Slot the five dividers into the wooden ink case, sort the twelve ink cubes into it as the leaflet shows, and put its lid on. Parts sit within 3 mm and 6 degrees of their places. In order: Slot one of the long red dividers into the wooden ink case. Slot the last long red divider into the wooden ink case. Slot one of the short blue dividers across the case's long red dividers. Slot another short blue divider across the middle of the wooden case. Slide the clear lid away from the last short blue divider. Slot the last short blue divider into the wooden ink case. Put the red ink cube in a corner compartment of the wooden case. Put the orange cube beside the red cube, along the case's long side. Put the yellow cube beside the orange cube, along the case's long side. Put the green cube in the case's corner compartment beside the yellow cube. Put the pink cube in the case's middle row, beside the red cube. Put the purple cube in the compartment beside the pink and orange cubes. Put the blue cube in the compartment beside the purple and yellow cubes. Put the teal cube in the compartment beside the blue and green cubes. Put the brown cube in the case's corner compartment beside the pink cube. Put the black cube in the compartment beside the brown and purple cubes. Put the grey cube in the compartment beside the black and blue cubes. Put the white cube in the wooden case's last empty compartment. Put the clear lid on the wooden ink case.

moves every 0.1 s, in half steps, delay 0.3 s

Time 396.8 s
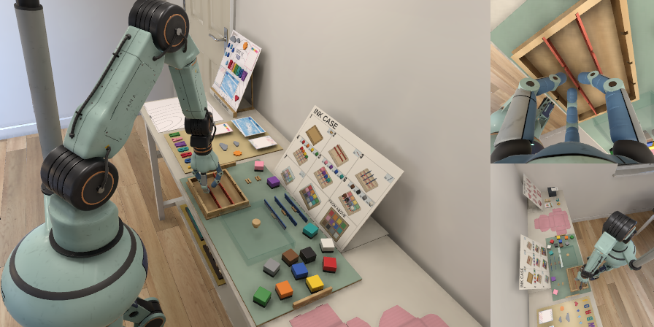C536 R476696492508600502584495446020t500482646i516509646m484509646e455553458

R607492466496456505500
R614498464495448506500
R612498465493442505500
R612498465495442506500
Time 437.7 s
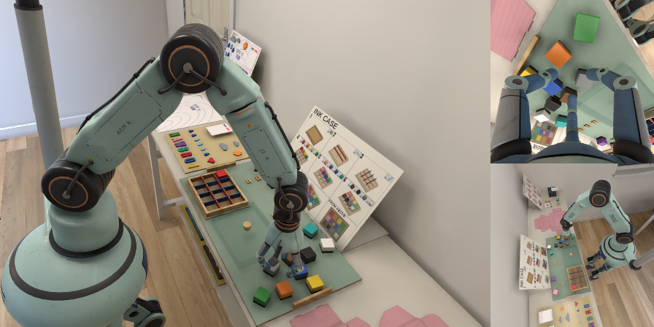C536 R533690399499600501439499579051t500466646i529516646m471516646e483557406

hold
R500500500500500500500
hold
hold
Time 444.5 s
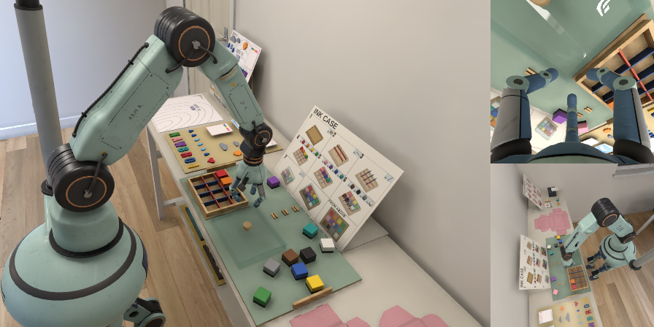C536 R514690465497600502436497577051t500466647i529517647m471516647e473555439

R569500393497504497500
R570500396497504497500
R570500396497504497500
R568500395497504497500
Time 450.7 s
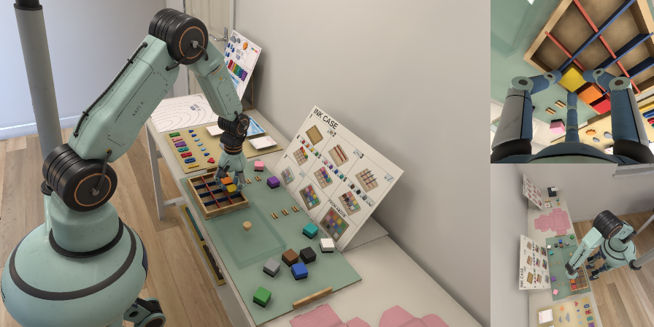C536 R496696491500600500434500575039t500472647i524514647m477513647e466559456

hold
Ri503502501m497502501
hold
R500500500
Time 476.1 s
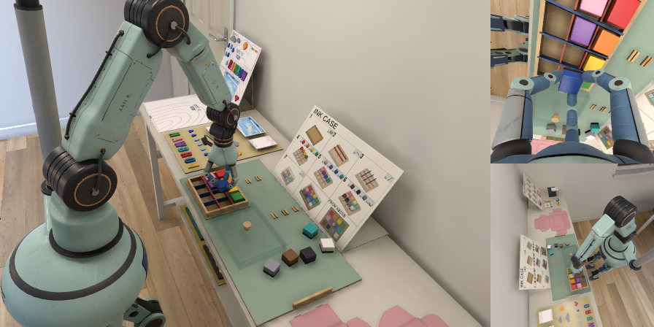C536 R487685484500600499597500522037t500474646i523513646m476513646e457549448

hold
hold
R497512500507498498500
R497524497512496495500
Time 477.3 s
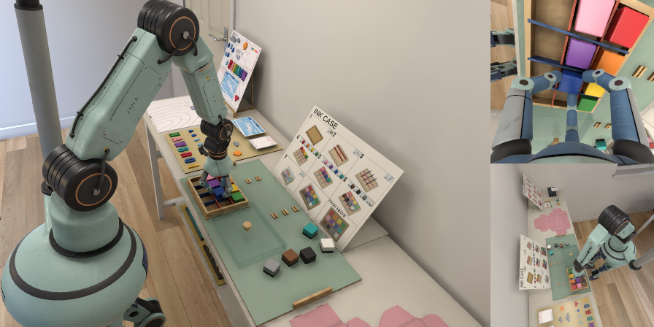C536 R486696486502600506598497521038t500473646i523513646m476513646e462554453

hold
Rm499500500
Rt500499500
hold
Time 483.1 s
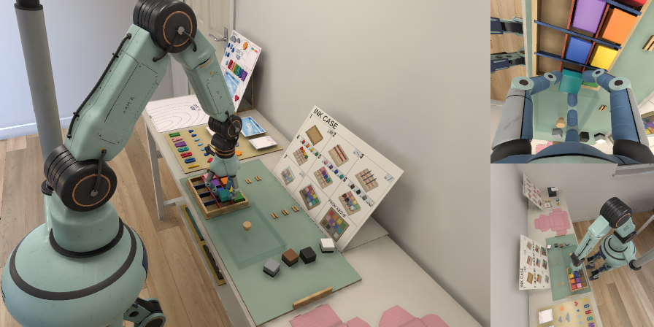C536 R491689476500600500598500519037t500474646i523513646m476514646e461550446

R498522496514500496500
R498526496510500495500
R498524499
R500518500
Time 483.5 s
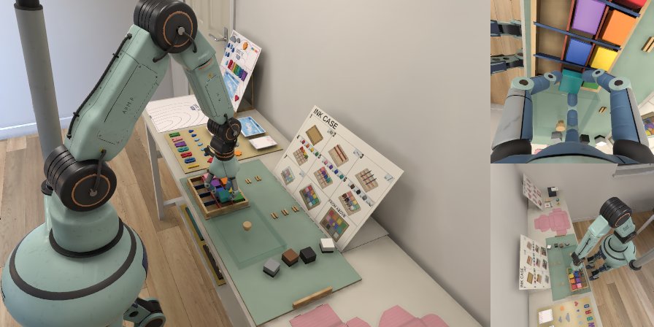C536 R491692476501600506598498519037t500474646i523513646m476514646e462550445

R500512500t500506498i492496497m509496497
Rt500502499i497499499m503499499
Rt500499500i501501500m499500500
Rt500497500i503501500m497501500
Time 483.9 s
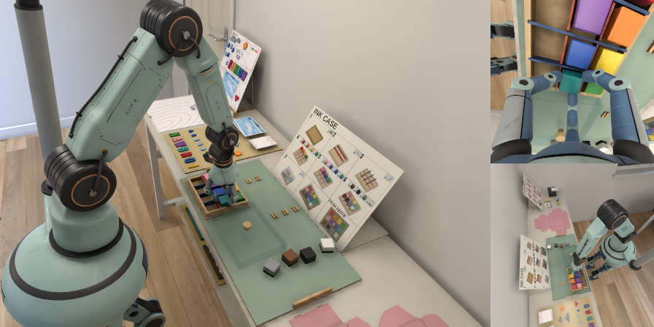C536 R491696475502600507598496519037t500474646i523513646m476514646e464552447

Rt500496500i503502500m497502500
hold
Rm499501500
hold
Rt500499500i501500500
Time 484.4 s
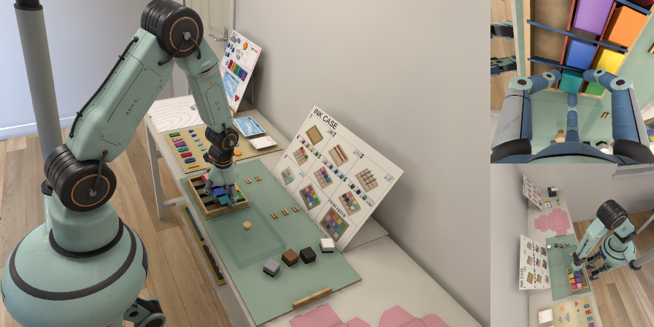C536 R491696475503600507598496519043t500471646i525515646m474515647e464552447

R500498500
R500496500
R500492500
R501486498t500498500i502501500m498500500
R508472491
R520462477500498500500
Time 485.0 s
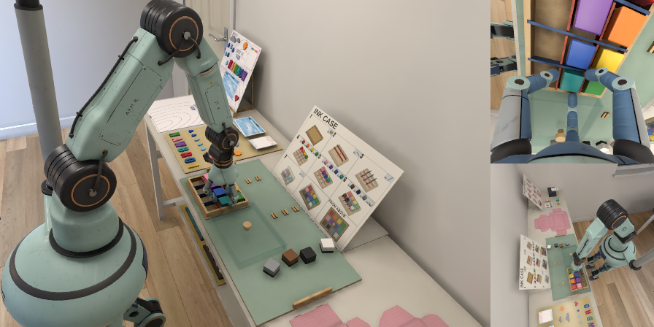C536 R491695475503600507598496519047t500468646i527516646m473516647e464552446

R548464451499496502500
R572476427496492502500
R583488414496490502500
R585496412494490500500
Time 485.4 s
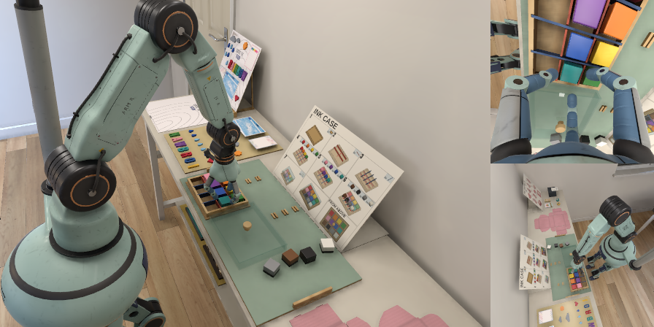C536 R494689472502600507598496520051t500467646i529516646m471516647e462548440

R586500411494490500500
R587500409494490500500
R585502409494490500500
R586502411496490499500
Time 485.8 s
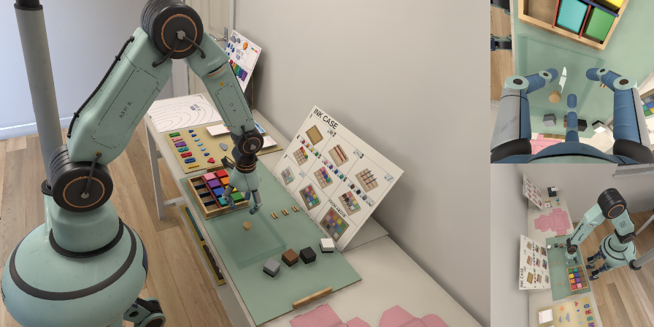C536 R512686454501600505596498527051t500467646i529517646m471516647e470549431

R583512414496490499500
R578522420494492500500
R558536439496494499500
R532542467
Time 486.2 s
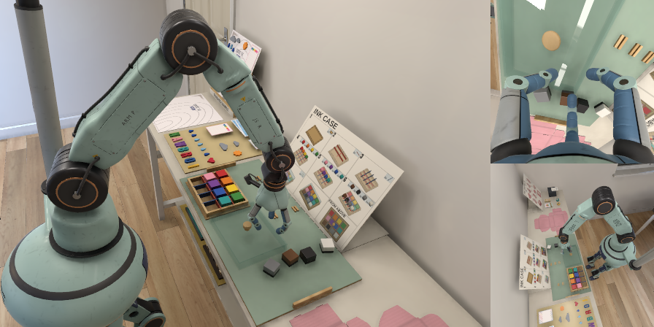C536 R528686436500600503594499533051t500467646i529517646m471516647e477553424

R512528486498498499500
hold
hold
hold
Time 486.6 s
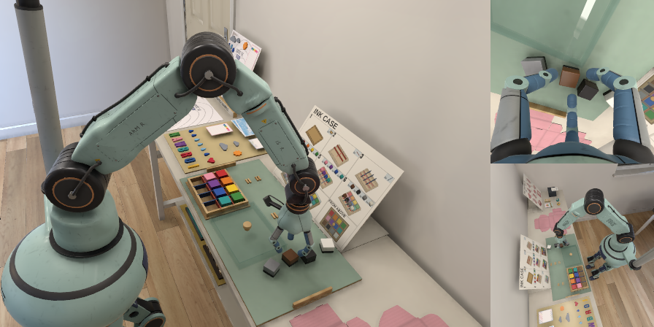C536 R541694423499600501593500538051t500467646i529517646m471516647e487562418

R500508503
R500514503
R502516501
R502514501t500504500i496498500m505498500
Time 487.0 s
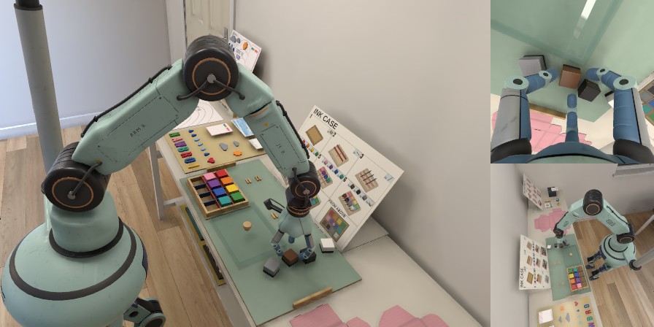C536 R541694423500600501592500538051t500467646i529517646m471516647e487562419

R500510500
R500506500t500504500i496498500m505498500
Rt500504500i496498500m505497500
R500502500t500504500i496498500m505497500
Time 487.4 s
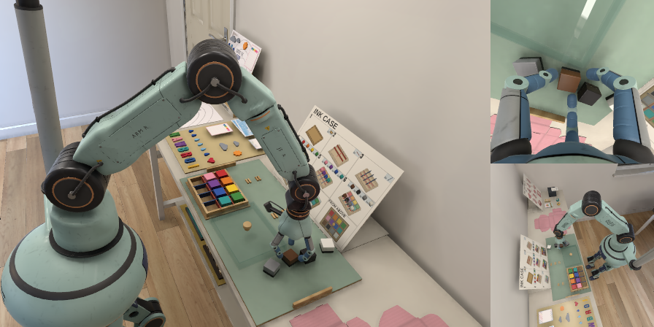C536 R541698423500600501592500538047t500468646i527516646m472516647e489564419

Rt500502500i496498500m502499500
R500498500i498499500m503498499
R500492500t500505499i494496498m507496497
R500480500t500508497i491494496m511493495
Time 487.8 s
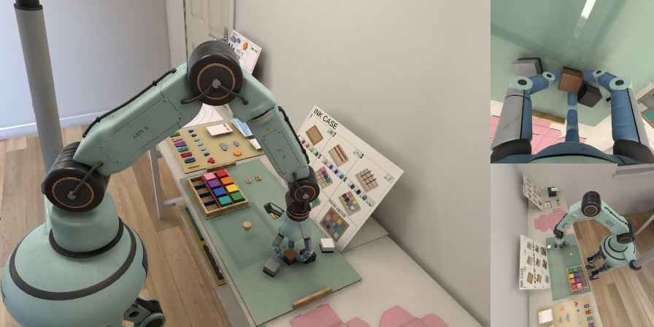C536 R541698423500600501592500538039t500472647i524514647m476514647e489565419

R499450502t500506498i492495497m509495497
R491424508i492496497m508495497
R464422535500502500500
R438438562t500507497i491496496
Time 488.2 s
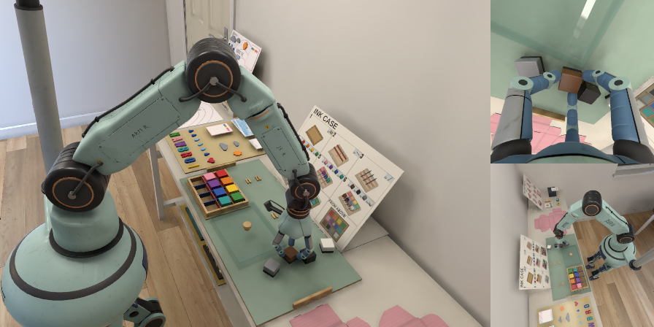C536 R541693423500600501592500538038t500472647i523513647m478513646e486561419

R423464579499504502500t500508497i490495496m510494496
R417486586499506502500i489494495m511494495
R413498591502506501500
R413502591502506501500
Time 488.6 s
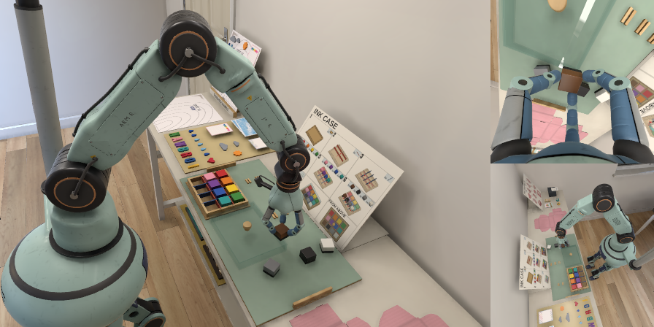C536 R529679435500600500593500536037t500473646i523513646m477513647e473550423

R414502589500508503500t500508497
R414500589502508501500
R413500591502508501500
R413500591502508501500
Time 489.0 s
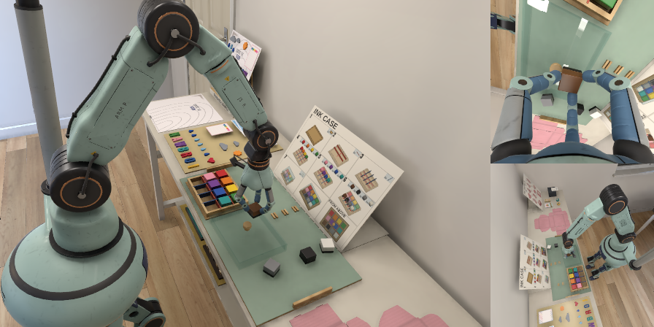C536 R511679455500600500595500531037t500473646i523513646m478513646e464545431

R413502591500508503500
R413502591502508501500
R411502592502508501500
R413504591502506501500
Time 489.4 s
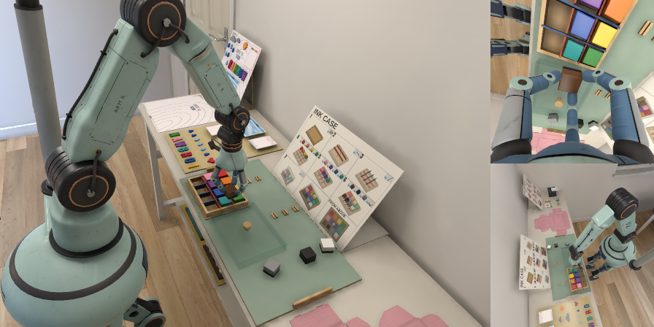C536 R492679474500600499597500526037t500473646i523513646m478513646e456544440

R418518588500506503500
R423534582
R446546559502502501500
R471548533
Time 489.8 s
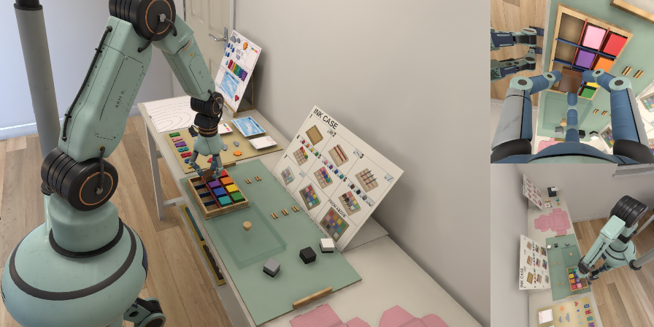C536 R475679491500600499598500521037t500473646i523513646m478513646e450544447

R489532512503502503500
Rt500507498i491494497m508495497
Rt500506498i493495497m507496497
hold
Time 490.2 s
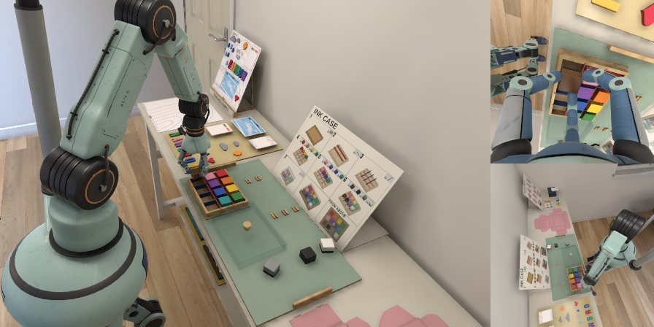C536 R465689502499600499598501519037t500473646i523513646m478513646e449551459

R500502500501500498500m506496498
R501512498508500497500
R501522496512500495500
R500526494510500498500
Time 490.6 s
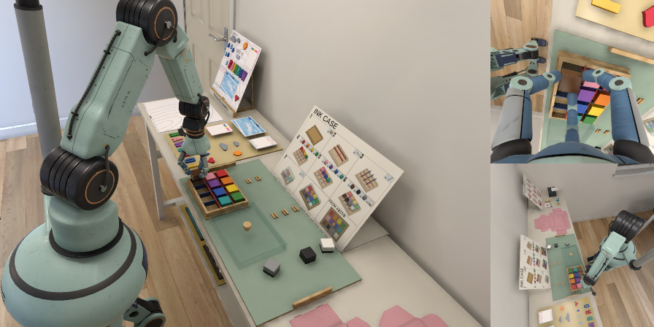C536 R465689502499600500598501519038t500472646i524513646m478513646e449551459

R500524497504500498500
R500520500
R502512501t500504499i494497498m505497498
R500506500t500501499i498499499m502499499
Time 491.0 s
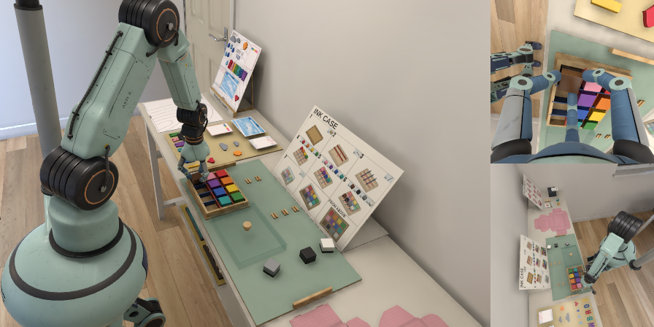C536 R465694501502600507598497519038t500472646i523513646m477513647e450553460

Rt500499500i501500500m499501500
Rt500497500i503501500m497502500
Rt500497500i503501500
Ri502501500m497501500
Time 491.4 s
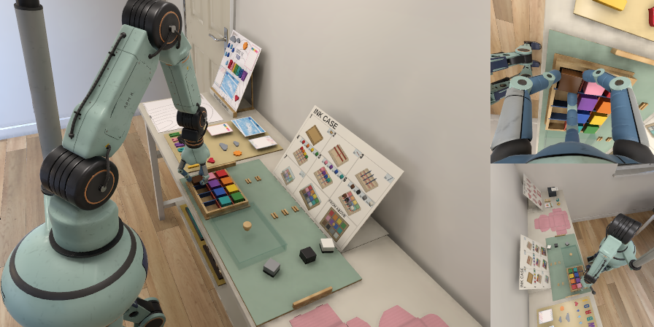C536 R465696501502600507598497519040t500471646i524514646m477514646e451554462

hold
Ri501501500m498501500
hold
R500498500
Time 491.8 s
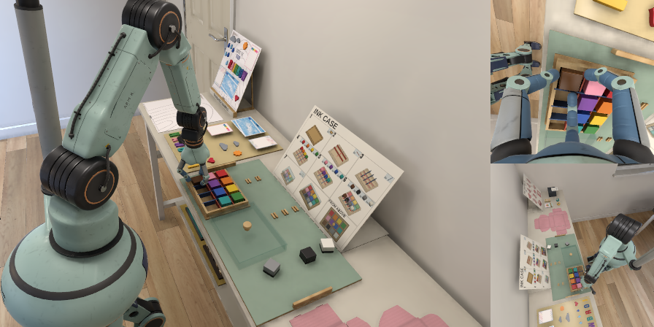C536 R465696501502600507598497519045t500468646i527515646m474515646e451554462

R500496500
R500492500
R503486497t500498500i502501500m498501500
R513478488
R530472475
R558482452
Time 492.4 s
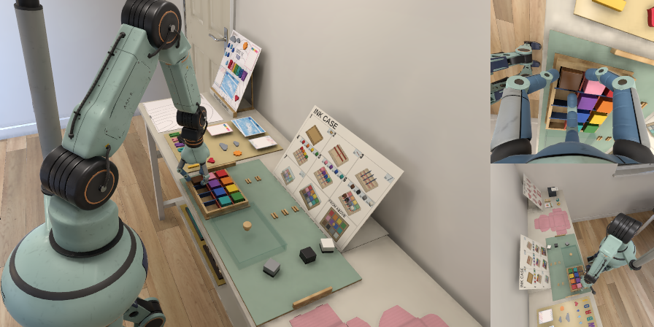C536 R465695501502600507598497519047t500468646i528515646m473516647e451554461

R582494431499500502500
R592500421497500500500
R597500420497500500500
R594500420497500500500
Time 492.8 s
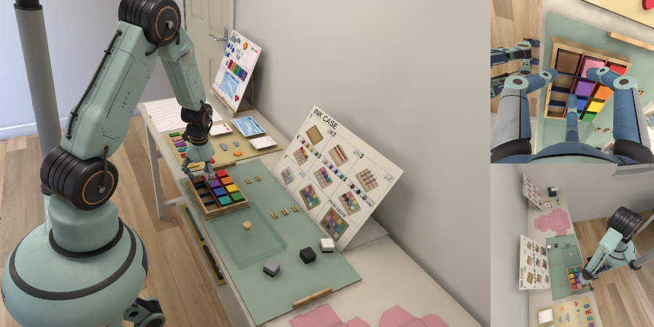C536 R472690495502600507598497519051t500467646i529516646m471517647e453550455

R595500418496500499500
R595500421496500499500
R597500420496500499500
R595500418
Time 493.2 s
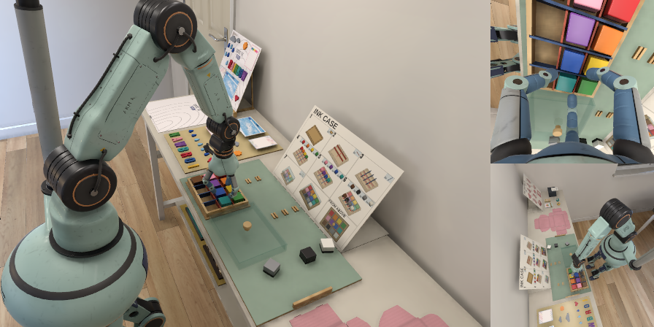C536 R495690476501600506598498519051t500467646i529516646m471517647e465551443

R595500421496500499500
R595500421
R595500421496500499500
R594500420
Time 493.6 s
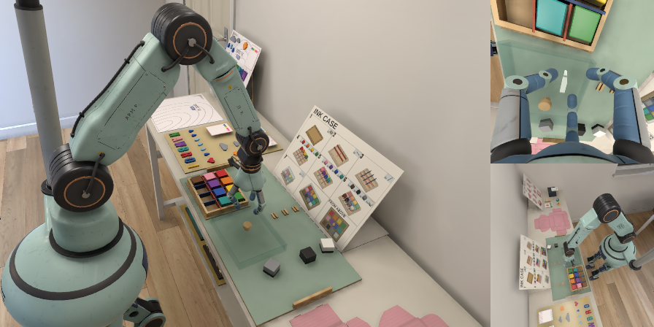C536 R513690461500600504598499519051t500467646i529516646m471517647e472553436

R597500420497500500500
R595500421497500500500
R590504424
R566516443
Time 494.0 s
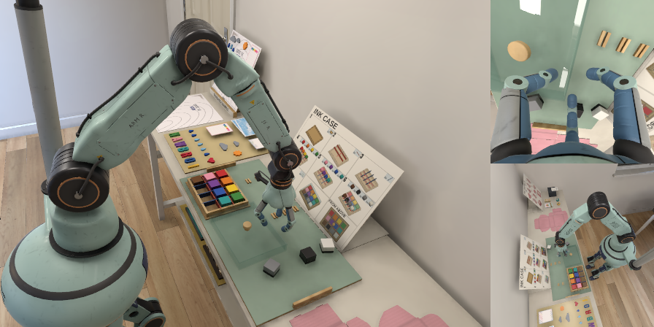C536 R536690441500600502598500519051t500467646i529516646m471517647e484560426

R542526465
R519518485
R505506497
R500500500498500499500
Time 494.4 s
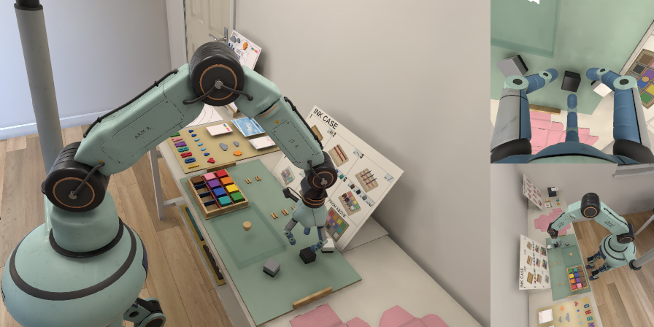C536 R553693427499600502598500519051t500467646i529516646m471517647e492569419

hold
hold
R500506500
R500514500
